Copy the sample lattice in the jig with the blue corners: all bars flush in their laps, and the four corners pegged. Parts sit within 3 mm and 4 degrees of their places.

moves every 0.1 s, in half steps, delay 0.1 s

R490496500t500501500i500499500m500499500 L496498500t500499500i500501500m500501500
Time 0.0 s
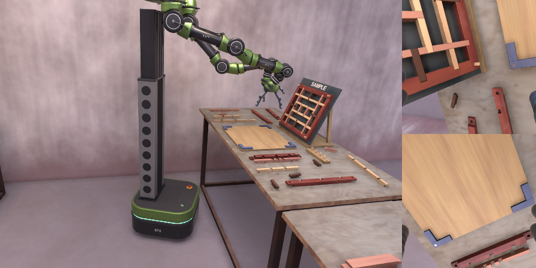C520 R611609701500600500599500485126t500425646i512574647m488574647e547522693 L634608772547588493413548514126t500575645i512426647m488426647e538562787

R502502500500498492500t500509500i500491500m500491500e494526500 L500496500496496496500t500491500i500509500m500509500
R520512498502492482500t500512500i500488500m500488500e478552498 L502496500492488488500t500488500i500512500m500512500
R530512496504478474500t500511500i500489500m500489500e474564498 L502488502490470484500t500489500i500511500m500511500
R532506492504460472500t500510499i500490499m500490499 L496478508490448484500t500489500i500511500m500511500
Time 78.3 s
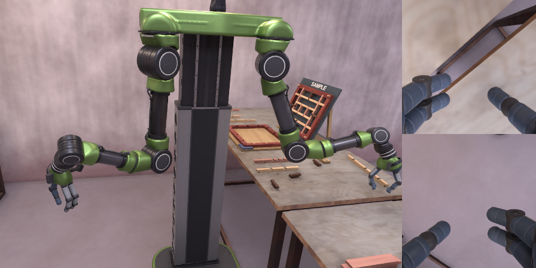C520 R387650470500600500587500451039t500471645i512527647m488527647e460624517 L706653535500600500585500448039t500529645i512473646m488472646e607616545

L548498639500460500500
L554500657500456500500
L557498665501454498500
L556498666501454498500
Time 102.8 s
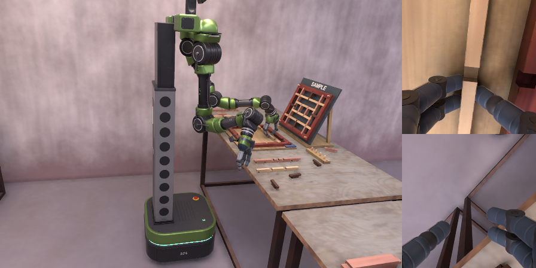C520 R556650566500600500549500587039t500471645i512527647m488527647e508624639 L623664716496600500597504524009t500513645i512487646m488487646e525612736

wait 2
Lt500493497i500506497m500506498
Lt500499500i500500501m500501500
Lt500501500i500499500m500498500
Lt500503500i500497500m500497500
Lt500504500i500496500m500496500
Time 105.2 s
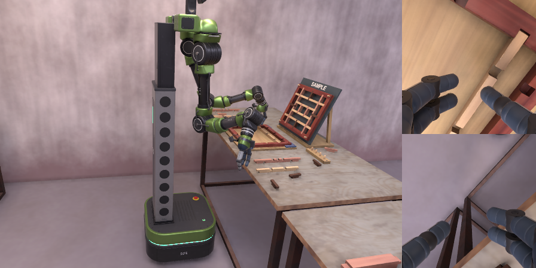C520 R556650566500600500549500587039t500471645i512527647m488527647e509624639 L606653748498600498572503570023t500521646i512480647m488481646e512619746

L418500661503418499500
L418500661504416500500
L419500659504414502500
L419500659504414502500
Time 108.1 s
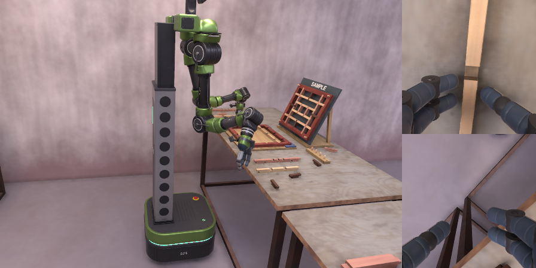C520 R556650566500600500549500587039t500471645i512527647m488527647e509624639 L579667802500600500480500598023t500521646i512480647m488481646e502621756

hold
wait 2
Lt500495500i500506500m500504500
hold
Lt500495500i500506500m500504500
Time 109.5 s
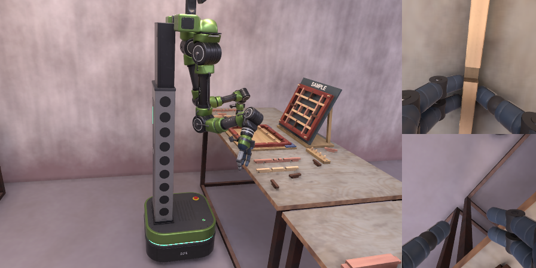C520 R556650566500600500549500587039t500471645i512527647m488527647e509624639 L580667802500600500480500598009t500513645i512488647m488487646e502621756

L498484499
L499470497t500486494
L499456493501502498500
L499444476500510500500
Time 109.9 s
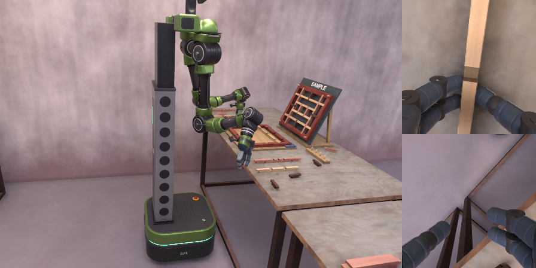C520 R556650566500600500549500587039t500471645i512527647m488527647e509624639 L580663802500600500480500598009t500513645i512488647m488487646e502621756

L499440450500522500500
L500446416502538501500
L501458383502552501500
L501474362502564501500
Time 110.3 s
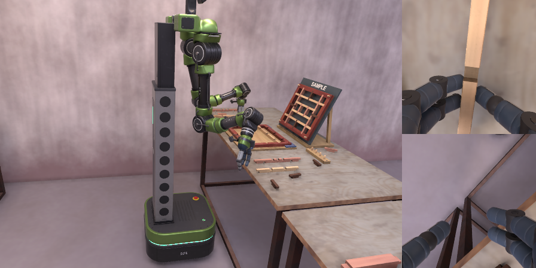C520 R556650566500600500549500587039t500471645i512527647m488527647e509624639 L580655790500600501499499600009t500513645i512488647m488487646e499622753

L502486349502570501500
L501494342502574501500
L502498340502576501500
L502500340500578500500
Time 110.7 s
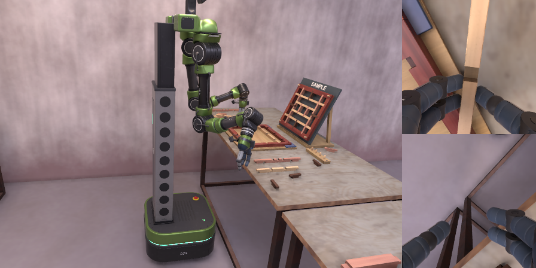C520 R556650566500600500549500587039t500471645i512527647m488527647e509624639 L581653764500600503540497592009t500513645i512488647m488487646e491623748

L502500340500578500500
L502500340500578500500
L502500340501576498500
L502502340501576498500
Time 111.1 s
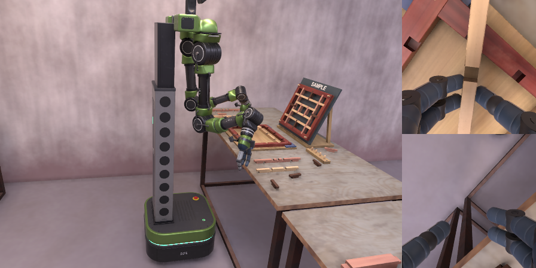C520 R556650566500600500549500587039t500471645i512527647m488527647e509624639 L582653737502600505576496565009t500513645i512488647m488487646e488624747

L502504345499572497500m500512495
L502508360498564499500
L500514385498552499500
L500520418498538499500
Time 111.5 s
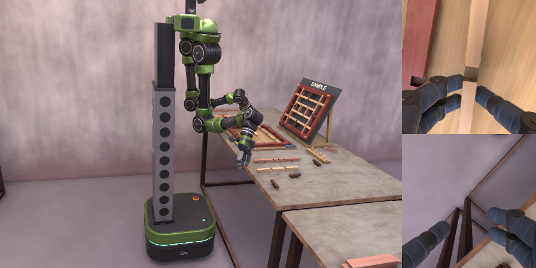C520 R556650566500600500549500587039t500471645i512527647m488527647e509624639 L582654713504600504595495532009t500513645i512488647m488487646e490623744

L498524452498522499500
L498522478498510499500
L499518493498504499500
L498512499
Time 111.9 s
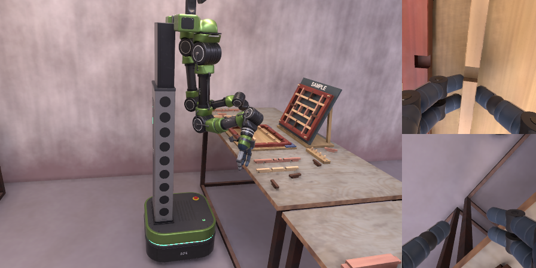C520 R556650566500600500549500587039t500471645i512527647m488527647e509624639 L582658707505600504597495523009t500513645i512488647m488487646e490623743

hold
hold
hold
L500496504501498498500
L501494507503496499500
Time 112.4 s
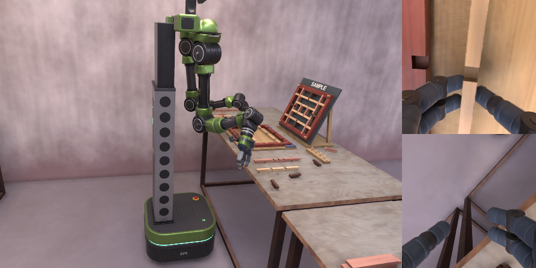C520 R556650566500600500549500587039t500471645i512527647m488527647e509624639 L582659707505600503597495523009t500513645i512488647m488487646e490623743

hold
L498498504
L497504501
L497506501
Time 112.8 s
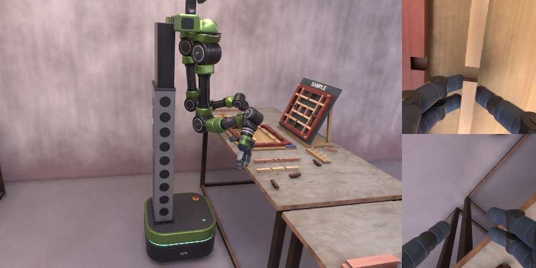C520 R556650566500600500549500587039t500471645i512527647m488527647e509624639 L583659707505600504597494524009t500513645i512488647m488487646e490623743

L497508501
L499508502
L499506497
L500504494
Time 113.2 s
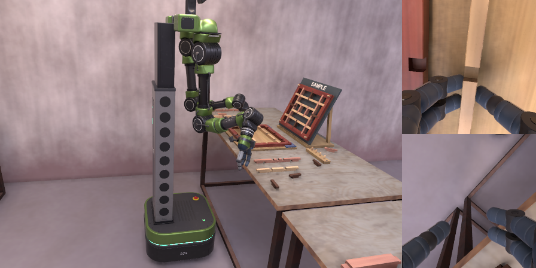C520 R556650566500600500549500587039t500471645i512527647m488527647e509624639 L583660707505600504597494524009t500513645i512488647m488487646e490623743

L500504494
L499504497
L497508503498500499500
L497510503
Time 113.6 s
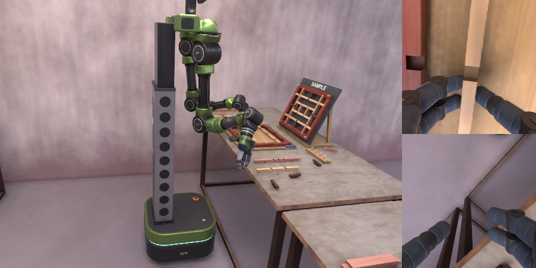C520 R556650566500600500549500587039t500471645i512527647m488527647e509624639 L583661707505600504597494524009t500513645i512488647m488487646e490623743

L495508502
L493504501
L494502500
L492502499499500502500
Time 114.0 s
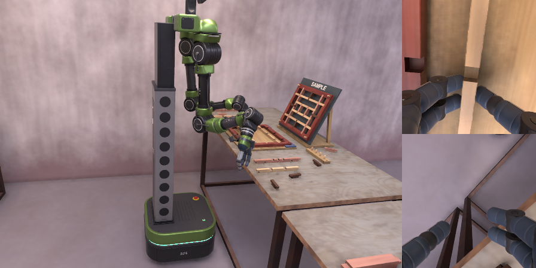C520 R556650566500600500549500587039t500471645i512527647m488527647e509624639 L582662707505600504597494524009t500513645i512488647m488487646e489623744

L496504500496500509500
L499506502495500517500
L502506505495500517500
L502506505496500514500
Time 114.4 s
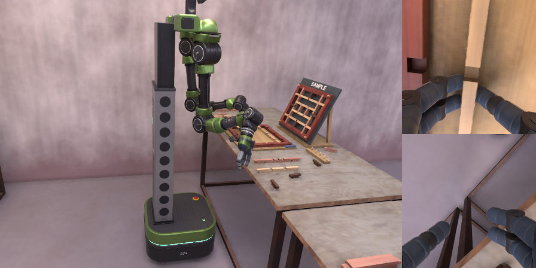C520 R556650566500600500549500587039t500471645i512527647m488527647e509624639 L582663707498600502597502524009t500513645i512488647m488487646e492623743

L503502503
L504502502
L503502499
L498504499
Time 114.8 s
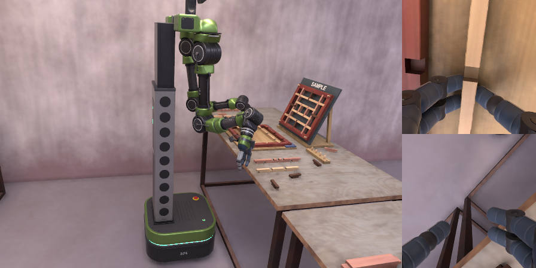C520 R556650566500600500549500587039t500471645i512527647m488527647e509624639 L583664707494600501597505524009t500513645i512488647m488487646e494623742

L498506499t500487495i500514494m500513494
L497506501
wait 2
Lt500490496i500511496m500510496
Lt500497499i500504499m500503499
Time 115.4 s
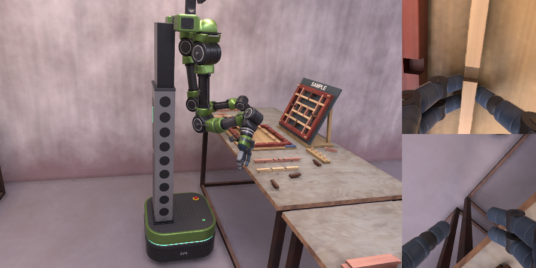C520 R556650566500600500549500587039t500471645i512527647m488527647e509624639 L583664707495600501597505524008t500513645i512488647m488487646e493623742

Lt500501500i500499500m500499500
Lt500503500i500498500m500498500
Lt500504501i500497500m500497500
Lt500505501i500496500m500496500
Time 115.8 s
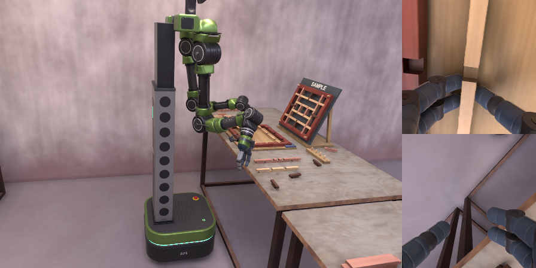C520 R556650566500600500549500587039t500471645i512527647m488527647e509624639 L583665707495600501597505524012t500514644i512486647m488485646e493623742

Lt500508501i500494500m500495500
Lt500509501i500494499m500498500
Lt500510502i500495499m500499500
Lt500509502i500498500
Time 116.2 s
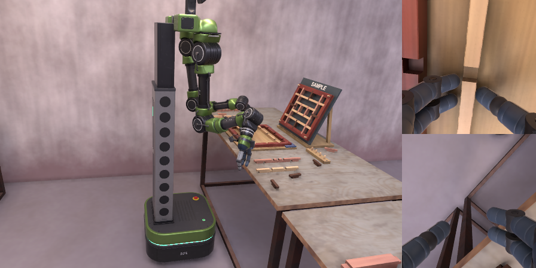C520 R556650566500600500549500587039t500471645i512527647m488527647e509624639 L583665707495600501597505524020t500517644i512480647m488481646e493623742

L497502503t500509502i500501500
L497496503
L497486503t500508502
L497470507t500506502
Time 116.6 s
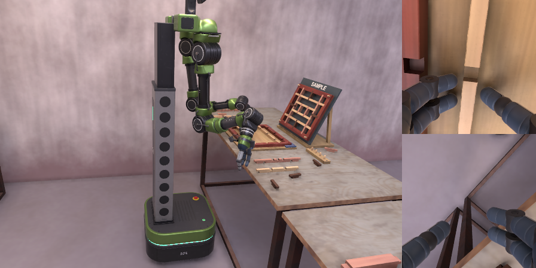C520 R556650566500600500549500587039t500471645i512527647m488527647e509624639 L582664707495600501597505524026t500523645i512480646m488481646e493623742

L498454516500496500500t500499501
L496446540500488500500t500495499
L493448569500480500500t500494499
L490462606500470500500
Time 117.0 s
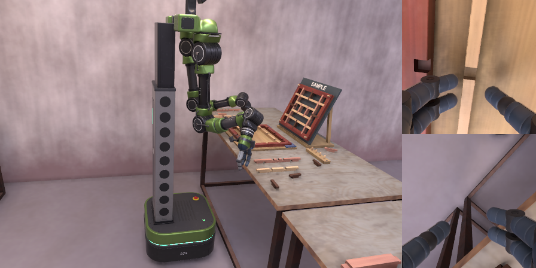C520 R556650566500600500549500587039t500471645i512527647m488527647e509624639 L582657711495600500596505528026t500524646i512480646m488481646e493623743

L489474636500462500500
L487488657501454498500
L487494666503450499500
L486498668503448499500
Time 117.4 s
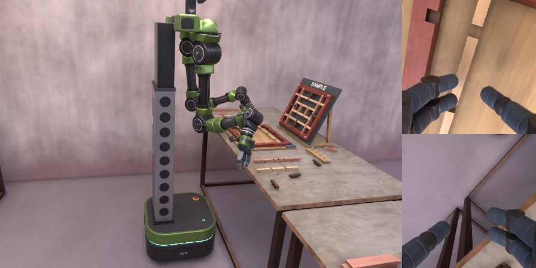C520 R556650566500600500549500587039t500471645i512527647m488527647e509624639 L581653733495600499587505548024t500521646i512480646m488481646e488624747

L488498668503446499500
L488500668503446499500
L488500670503446499500
L486500670503446499500
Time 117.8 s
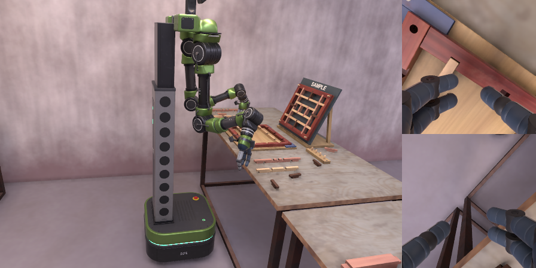C520 R556650566500600500549500587039t500471645i512527647m488527647e509624639 L579653761496600498569504573023t500521646i512480646m488481646e488624749

L486500670503446499500
L486500668503448499500
L488500668504450500500
L488500668504452500500
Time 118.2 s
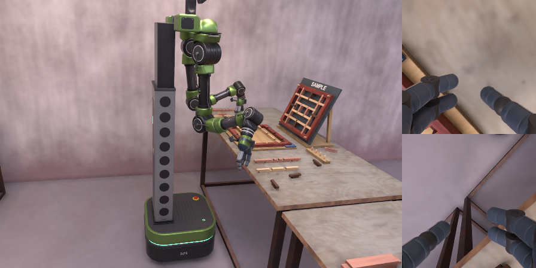C520 R556650566500600500549500587039t500471645i512527647m488527647e509624639 L577653789498600497543504590023t500521645i512480646m488481646e493623753

L488500668504454500500
L488498670503456499500
L487498670503460499500
L489498671504462500500
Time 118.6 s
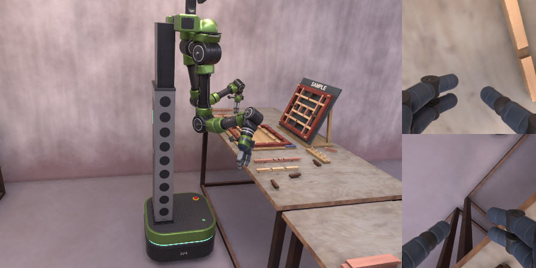C520 R556650566500600500549500587039t500471645i512527647m488527647e509624639 L575653817499600497518503598023t500521645i512480646m488481646e502621762

L490498669504464500500
L488498668504466500500
L488498668505468498500
L489498667505470498500
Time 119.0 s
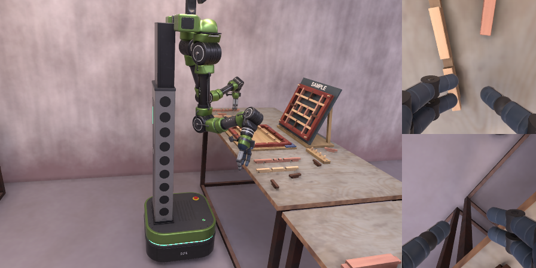C520 R556650566500600500549500587039t500471645i512527647m488527647e509624639 L574653845499600498497502600023t500521645i512480646m488481646e511615776

L489498662504472500500
L490496643503476499500
L491496620503480499500
L494496582
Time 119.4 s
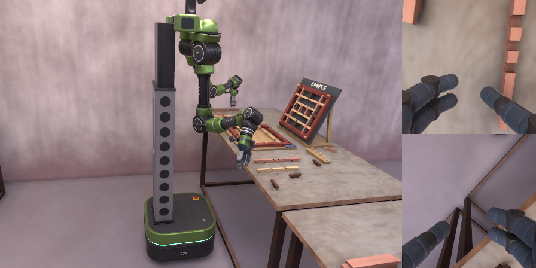C520 R556650566500600500549500587039t500471645i512527647m488527647e509624639 L572653871500600499482501598023t500521645i512480646m488481646e518604792

L497498549503492499500
L498498521
hold
L497496501502500501500
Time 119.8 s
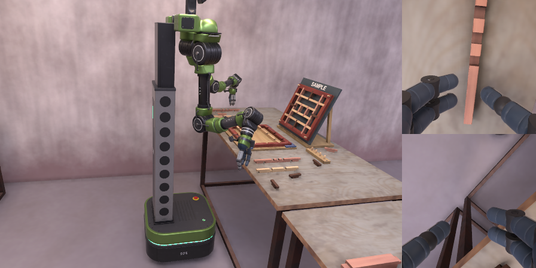C520 R556650566500600500549500587039t500471645i512527647m488527647e509624639 L571653880500600499477501597023t500521645i512480646m488481646e520601797

hold
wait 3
L499498497
hold
hold
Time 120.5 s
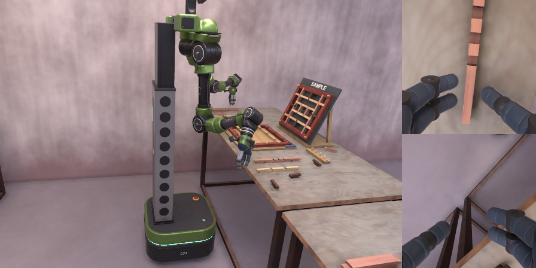C520 R556650566500600500549500587039t500471645i512527647m488527647e509624639 L571653880500600500477500597023t500521645i512480646m488481646e520601796

L499506497
L498516499
L498530499
L499538502501502498500
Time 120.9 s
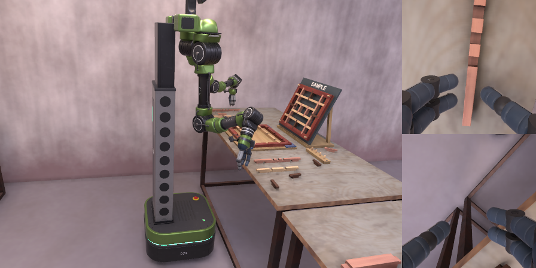C520 R556650566500600500549500587039t500471645i512527647m488527647e509624639 L571655880500600500477500597023t500521645i512480646m488481646e520601796

L497544501
L497544501
L497542501
L497536501
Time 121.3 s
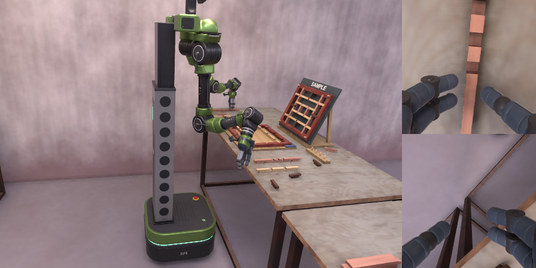C520 R556650566500600500549500587039t500471645i512527647m488527647e509624639 L571663880500600500478500598023t500521645i512480646m488481646e520601797

L498526499
L498518499
hold
hold
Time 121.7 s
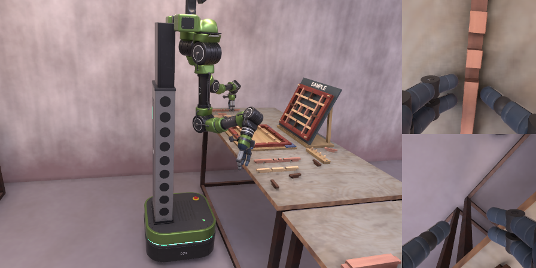C520 R556650566500600500549500587039t500471645i512527647m488527647e509624639 L571667881500600500478500598023t500521645i512480646m488481646e520600797

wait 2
Lt500495500i500504500m500504500
hold
Lt500495500i500504500m500504500
Lt500495500i500504500m500505500
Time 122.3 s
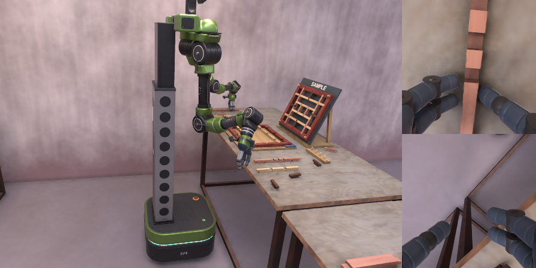C520 R556650566500600500549500587039t500471645i512527647m488527647e509624639 L571667881500600500478500598016t500517646i512483646m488484646e520600797

Lt500495500i500504500
Lt500497500i500504500m500505500
Li500501500m500501500
Lt500493497i500504498m500505498
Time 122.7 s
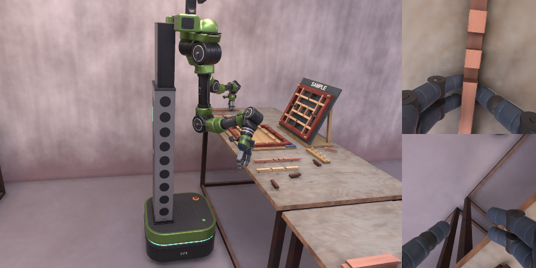C520 R556650566500600500549500587039t500471645i512527647m488527647e509624639 L571667881500600500478500598011t500514646i512486647m488486647e520600797

Lt500487494i500508496m500509496
Lt500484493i500511496m500512495
L498494499i500511496
L499484497m500512495
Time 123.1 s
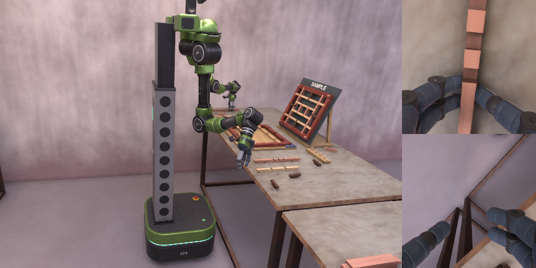C520 R556650566500600500549500587039t500471645i512527647m488527647e509624639 L571667881500600500478500598009t500512645i512486646m488487647e520600797

L498468495t500486494
L500450489
L505440467500498500500
L515436433500496500500
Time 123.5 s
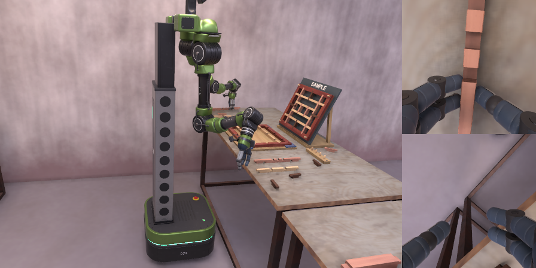C520 R556650566500600500549500587039t500471645i512527647m488527647e509624639 L571661879501600500478500598009t500512645i512486646m488487646e520602795

L523446393500494500500
L531460357499492502500
L534476345499492502500
L532488351497494501500
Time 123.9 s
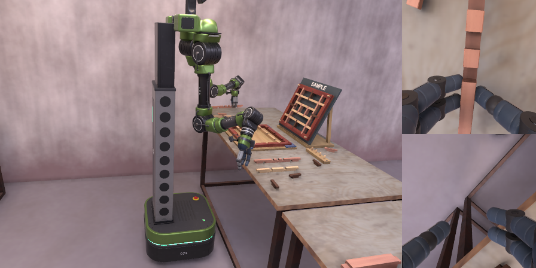C520 R556650566500600500549500587039t500471645i512527647m488527647e508624639 L576653859500600501474499597009t500512645i512486646m488487646e518609783

L525496383497496501500
L515500422497496501500
L508500460
L502500484
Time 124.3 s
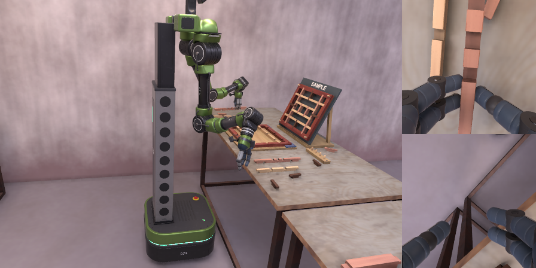C520 R556650566500600500549500587039t500471645i512527647m488527647e509624639 L580653843500600500472500596009t500512645i512486646m488487646e517613775

hold
L499498497
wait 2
R498496499 L498496499
R498488499e500488500 L498486499e500488500
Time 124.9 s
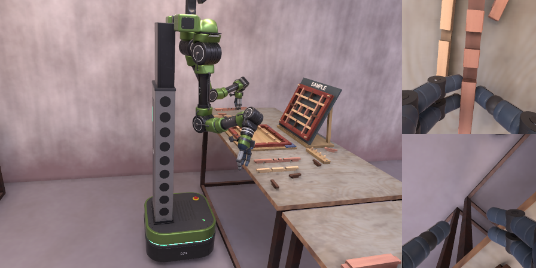C520 R556650566500600500549500587039t500471645i512527647m488527647e509624639 L580653842500600500471500596009t500512645i512486646m488487646e517613775

R498472499e500472500 L498472499e500472500
R498456499e500456500 L498456499e500456500
R498444499e501448498 L498442499e502448501
R498436499e503446497 L497434501e502444501
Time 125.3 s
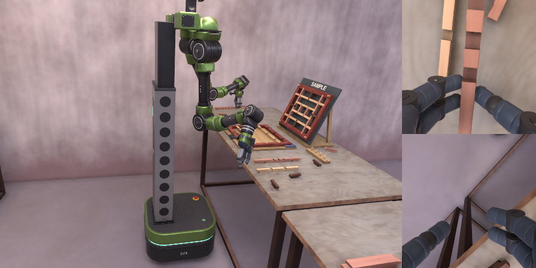C520 R556645566500600500549500587039t500471645i512527647m488527647e509618639 L580648842500600500471500596009t500512645i512486646m488487646e517607775

R498438499e503446497 L497436501e502444501
R498442499e501446498 L497440501e502446501
R498446499e501446498 L498444499e502446501
R498446499e500446500 L498444499e502446501
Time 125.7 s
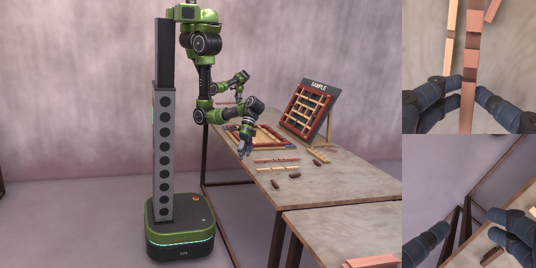C520 R556635566500600500549500587039t500471645i512527647m488527647e509609639 L580638842500600500471500596009t500512645i512486646m488487646e517598775

R498446499e500446500 L498446499e500446500
R498444499e501446498 L498444499e502446501
R498446499e500446500 L498446499e500446500
R498444499e500446500 L498444499e502446501
